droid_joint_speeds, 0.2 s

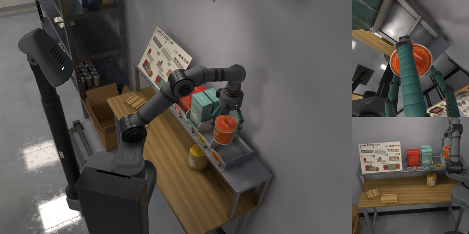R joints -12 72 38 60 -31 99 -122, 433 -349 453, 0 0 -100, 52 -85 -1, 117. Torso joints 943. Base. Camera -682 -331 1512, 72 14 -68, 23 -97 4

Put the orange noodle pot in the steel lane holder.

[0.62, -0.53, 0.40, -0.56, -0.10, 0.23, -0.25, 0.09, 0.000, 0.000, 0.000, 0.00]
